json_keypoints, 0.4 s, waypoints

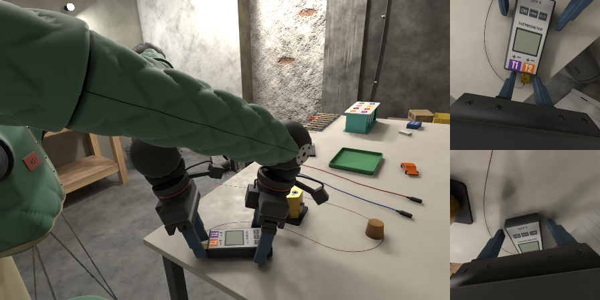R 664 -523 19, -24 9 -97, -36 -93 0, 88. L 551 -491 24, 26 -9 -96, -35 -94 0, 36. Camera 485 -930 389, 27 89 -36, 94 -32 -8
{"right": {"points": [692.3, -533.4, 135.3, 683.2, -471.9, 19.2, 644.4, -573.2, 19.3]}, "left": {"points": [520.6, -480.2, 139.3, 541.6, -517.5, 23.8, 561.1, -465.2, 23.9]}}

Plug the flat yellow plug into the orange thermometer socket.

{"right": {"points": [696.8, -535.6, 146.7, 686.9, -473.6, 30.9, 648.0, -574.9, 30.9]}, "left": {"points": [516.8, -479.1, 150.2, 537.2, -516.2, 34.5, 556.9, -463.9, 34.7]}}
